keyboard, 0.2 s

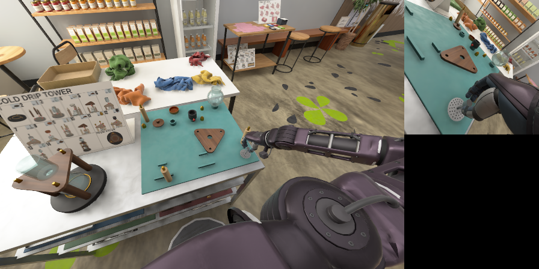R 204 512 327, 1 100 0, -53 0 85, 17, tips 13 25 105, 20 54 106, 5 55 105, -9 34 56, -18 33 50. Base. Head -28 52. Camera 1393, 0 78 62, 100 0 0

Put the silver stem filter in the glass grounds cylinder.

> x10 thumb 0 3 0 index 0 -3 0 middle 0 -2 0
